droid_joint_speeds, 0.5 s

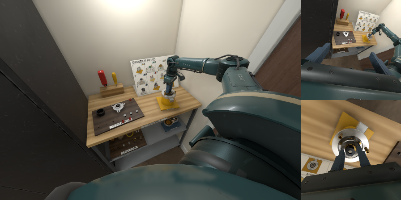R joints 87 68 -99 68 -86 78 163, 479 -530 136, 0 0 -100, -28 96 0, 34. L joints 114 65 -41 121 -60 91 44, 295 182 587, 54 -59 -60, -60 -77 21, 110. Torso joints 489. Base. Head -38 42. Camera 95 -52 573, 58 -46 -67, -62 -78 0

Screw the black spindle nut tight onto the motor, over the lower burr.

[0.01, 0.00, -0.01, 0.00, 0.00, 0.00, -0.97, 0.69, 0.01, -0.01, 0.00, -0.01, 0.00, 0.01, 0.00, 0.00, -0.003, 0.000, 0.000, 0.000, 0.00, 0.00]
